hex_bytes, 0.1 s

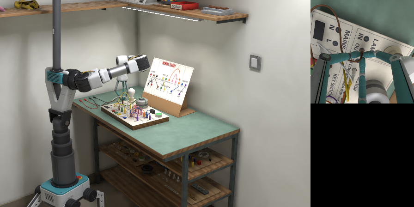R -246 1034 2968, 0 100 0, 91 0 41, 5, tips 0 -12 200, 8 4 200, -6 3 199. Base. Camera 1935, 0 34 94, 100 0 0

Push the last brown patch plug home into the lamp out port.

800800800800800800FFF80080080080D80A7FF7FF80F7FF800800800
